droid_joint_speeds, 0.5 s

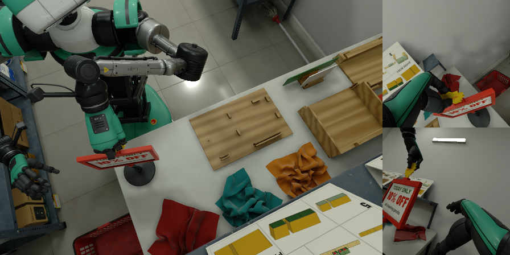R joints 70 67 -73 112 -134 -9 -132, 562 -94 1044, 42 74 -52, 54 26 80, 96, tips 15 -12 123, 21 106 124, 4 106 125, -13 107 122, -28 104 102. L joints 113 42 -63 99 72 -106 63, 522 157 1221, 4 -9 -100, -98 -21 -2, 1, tips 15 -37 125, 25 -51 126, 7 -54 125, -10 -41 61, -21 -40 55. Torso joints 230. Base. Camera 687 364 1791, -33 3 -94, 9 100 0

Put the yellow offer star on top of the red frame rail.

[-0.01, -0.01, 0.00, -0.01, 0.00, 0.00, -0.01, 0.00, 0.000, 0.000, 0.000, 0.000, 0.000, 0.000, 0.000, 0.000, 0.000, 0.000, 0.000, 0.000, 0.000, 0.000, 0.000, 0.12, -0.06, -0.21, -0.01, 0.00, -0.01, -0.01, 1.00, 0.000, 0.000, 0.000, 0.000, 0.000, 0.000, 0.000, 0.000, 0.000, 0.000, 0.000, 0.000, 0.000, 0.000, 0.000, 0.003, 0.000, 0.000, 0.000]
